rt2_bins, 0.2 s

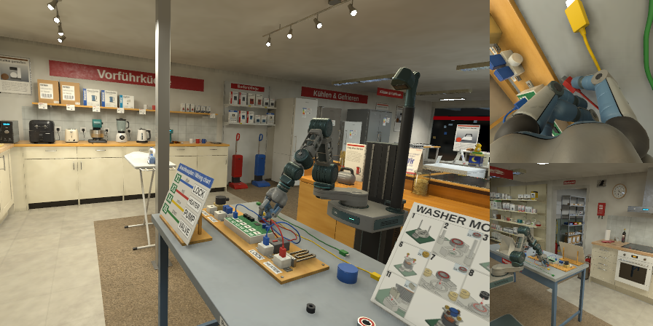R 602 -55 23, 44 -19 -88, -23 92 -32, 0, tips 0 24 126, 13 0 154, 0 -18 91, -27 0 157. Base. Camera 1295 1004 467, -47 -87 -15, -88 47 5

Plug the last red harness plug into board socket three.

0 129 128 128 115 167 137 255 128 128 128 128 128 128 128 128 128 128 128 128 128 128 128
